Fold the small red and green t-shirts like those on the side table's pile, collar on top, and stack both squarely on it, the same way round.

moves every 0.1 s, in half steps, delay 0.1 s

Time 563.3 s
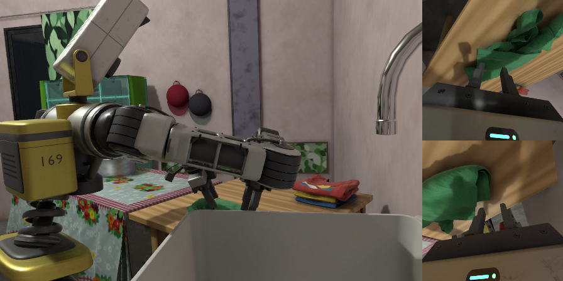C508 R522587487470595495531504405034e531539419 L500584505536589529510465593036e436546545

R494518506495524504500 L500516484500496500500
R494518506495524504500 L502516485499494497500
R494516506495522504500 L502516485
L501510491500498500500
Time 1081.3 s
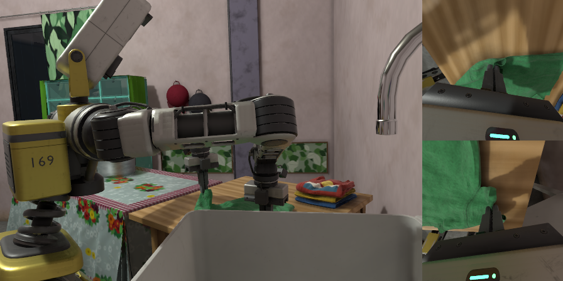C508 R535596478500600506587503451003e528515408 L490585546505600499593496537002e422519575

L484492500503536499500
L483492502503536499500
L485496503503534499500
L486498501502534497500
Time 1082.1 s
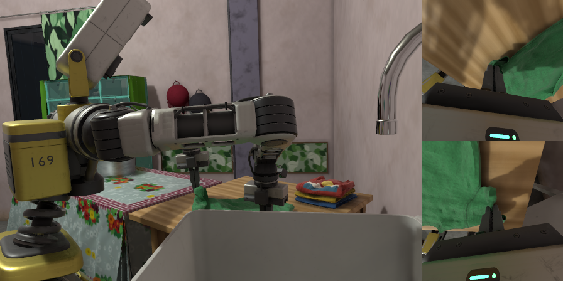C508 R535596478500600506587503451003e528515408 L484584546507600500599493486002e416519578

L485504503503534499500
L487506502503532499500e489496503
R503500499 L487508502503532499500e489492503
L486508504504532498500e483498506
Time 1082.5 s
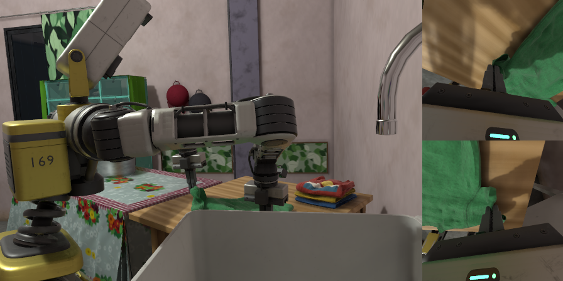C508 R535596478500600506587503451003e528515408 L480584547507600500592493461002e413519579

R501500498 L486510504504532498500
L488510505503532499500
R501502498 L488512505503534499500
R501500498 L488514505503534499500
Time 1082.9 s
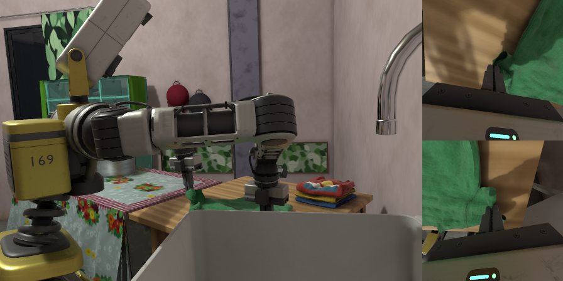C508 R535596478500600506587503451003e528515408 L478586547509600500580493440002e410519580

R502500497 L488516505503532499500
L488516505503532499500
R501500498 L488518505501532498500
R501500498 L490520506501534498500
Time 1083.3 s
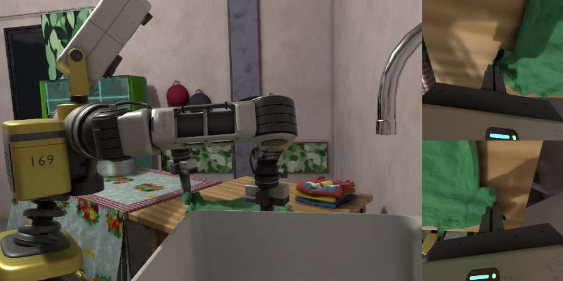C508 R535596478500600506587503451003e528515408 L475590549509600500563494422002e407520580

L489522507504534498500
R501500498 L490520506504530498500
R501500498 L494512503503518499500
L499504502
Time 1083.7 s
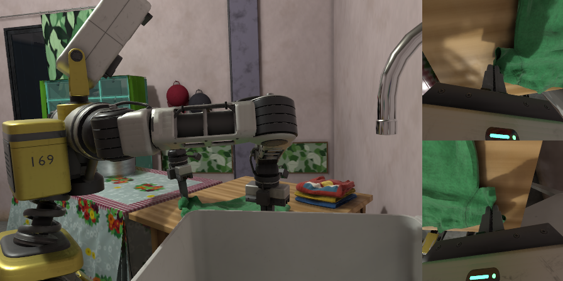C508 R535596477500600506587503451003e528515408 L473594550511599499542495409002e404522581

hold
L500500500
hold
hold
R500494500 L501502498
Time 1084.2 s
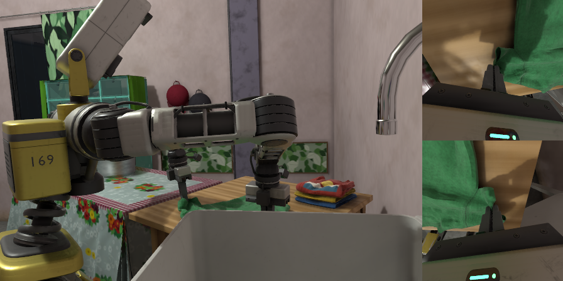C508 R535596477500600506587503451003e528515407 L473595550511599500539495408002e404523581

R500486500501504498500 L501506498
R499478502501508498500 L501508498
R497474505500508500500 L504508498
R493472508499508502500 L504506498
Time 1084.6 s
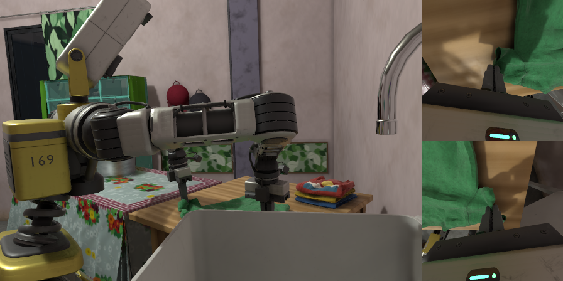C508 R535593478501600506585503448003e528514407 L473596550511599500540495408002e404523581

R490472510500510500500 L501504498
R488470514500510500500 L501502498498502499500
R486470517500510500500 L501502498497502498500
R484470521500512500500 L500502500497500498500
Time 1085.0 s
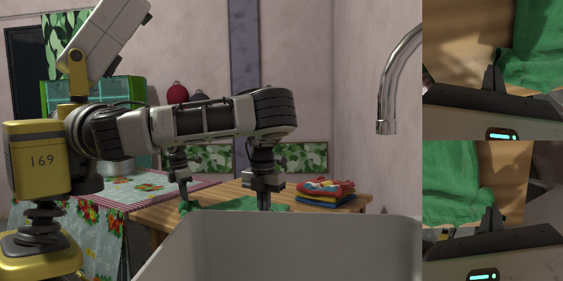C508 R533586480501600506582503443003e527512408 L473597549511599499539494408002e405524581

R479470525500514500500 L500502500497500498500
R475474532500514500500 L500500500497500498500
R470476536500514500500 L500500500496500500500
R467478541502514501500e498482540 L500502500496500500500
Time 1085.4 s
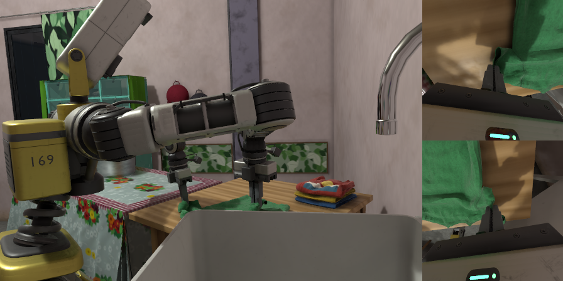C508 R528581486501600506576503435003e528509412 L473597549512599496539491408002e403524581

R463482544502514501500 L500502500497500498500e497496501
R462488545502514501500 L500500500497500498500
R460492549502514501500 L501500498497500498500
R459500550500514500500 L501502498497500498500
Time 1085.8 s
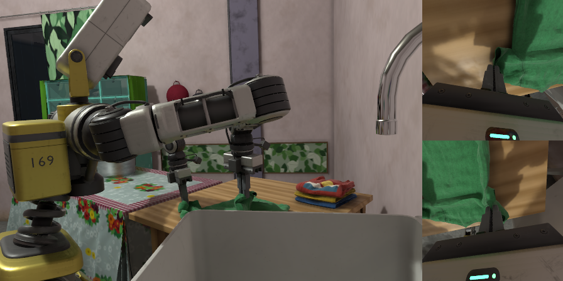C508 R519577497501600507567504426003e527505424 L473597549514599493539488409002e402524581

R459504550500514500500 L500502500497500498500
R459508548502514501500 L500500500495500497500
R462514545502516501500
R464520542500516500500 L502500501497500498500
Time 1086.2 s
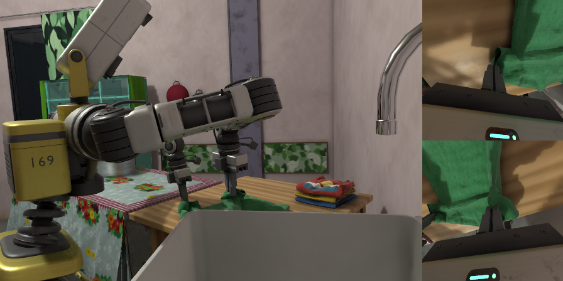C508 R511578506502600506560504420003e525506433 L473598549515598490539485409002e401524581

R468524539500514500500 L502500501496500500500
R471526534502512501500 L500500500496500500500
R475530532502512501500 L500500500497500498500
R478530526500512500500 L500502500497500498500
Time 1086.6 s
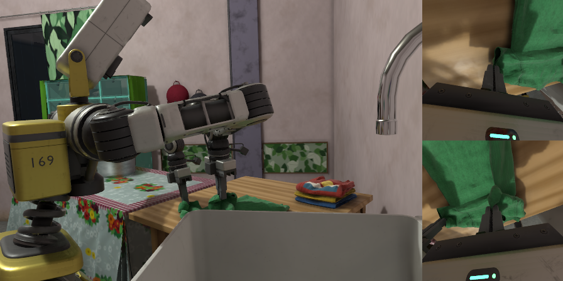C508 R505584515502600506552504414003e523508443 L474598549516598488539482410002e400525581

R481530521500512500500 L500502500497502498500
R486530517500512500500 L500500500495500497500
R490530513502510501500e492508518
R492530509502510501500e492508518 L500500500497500498500
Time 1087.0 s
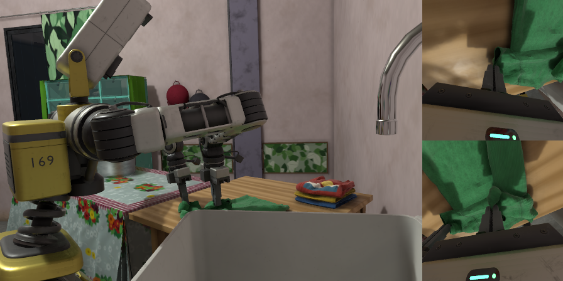C508 R501590519502600506544504410003e520512450 L474598549517597485539479410002e399525581

R494526506501510498500e494514515 L500500500497502498500
R495524504500508500500e496518511 L500500500497500498500
R499522502500506500500 L500500500497500498500
R502514501500506500500
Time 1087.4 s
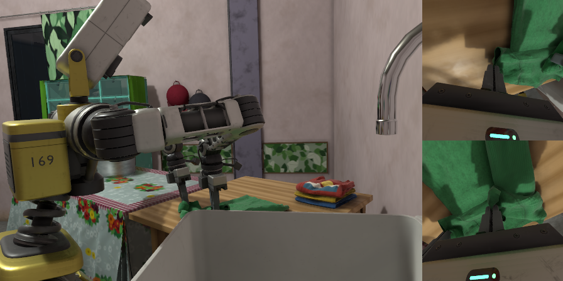C508 R500596521503600506538505408003e519515453 L474598549519597482538476411002e398525582

R500506500 L500500500497500501500
hold
hold
hold
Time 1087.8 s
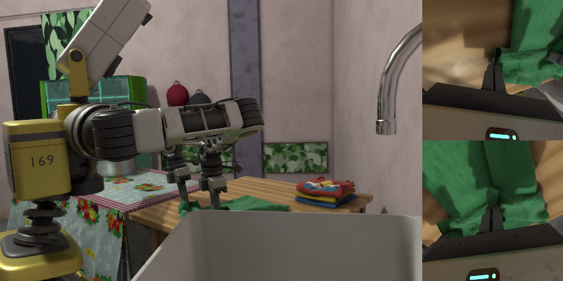C508 R500597520503600506536505407003e519516453 L474598549518596481538475411002e397525582

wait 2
R504500498500498500500
R506500494
R507500492500498500500
R507500492500498500500
R508500491500498500500
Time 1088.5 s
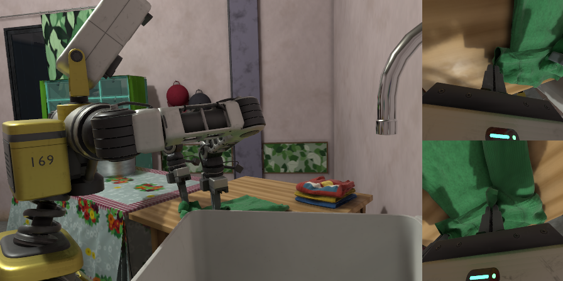C508 R501597519503600506538505408003e520516452 L474598549518596481538475411002e398526582

R508500491500498500500
R507500492500498500500
R507500492500498500500
R507500492500498500500
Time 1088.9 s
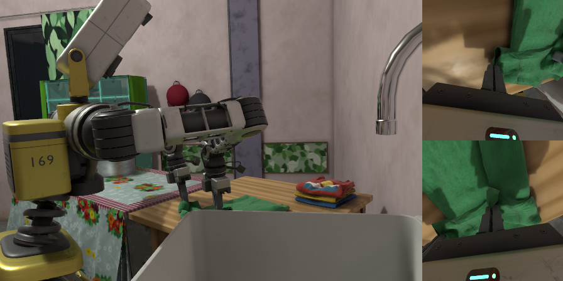C508 R502597518503600506540505408003e521515450 L474598549518596481538475411002e398526582

R508500491500498500500
R508500491500496500500
R508500493
R505500496
